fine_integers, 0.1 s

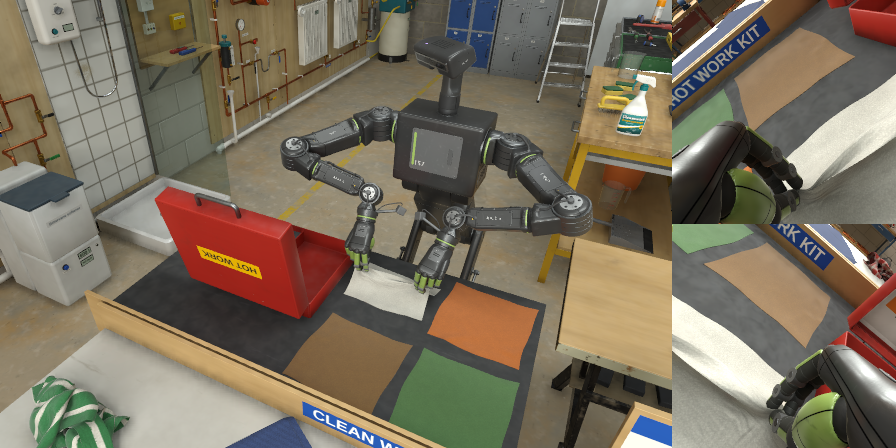R 416 -79 62, -1 6 -100, 99 10 0, 0, tips 16 42 122, 24 54 125, 6 53 123, -10 43 56, -22 41 51. L 418 108 61, 1 -10 -100, -100 8 -2, 0, tips 15 -39 124, 25 -51 125, 5 -52 124, -10 -43 56, -22 -42 51. Base. Camera 1471 407 996, -72 -40 -56, -49 87 1
41552,-7945,6178,-20729,-23012,-571,0,1648,4246,12199,2441,5356,12526,553,5340,12290,-1006,4271,5575,-2164,4144,5088,41774,10767,6123,20823,-22689,1205,0,1511,-3914,12356,2464,-5076,12531,467,-5179,12421,-1022,-4313,5575,-2209,-4194,5086,0,0,0

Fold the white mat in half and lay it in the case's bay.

41673,-8034,7077,-20732,-23012,-571,0,1747,5724,11565,2115,4203,12035,529,4864,12055,-1019,4296,5535,-2085,4074,5144,41846,10875,7021,20819,-22707,1196,0,1714,-5925,11535,2075,-3949,12038,492,-4248,11928,-1079,-4274,5556,-2167,-4192,5077,0,3,-1
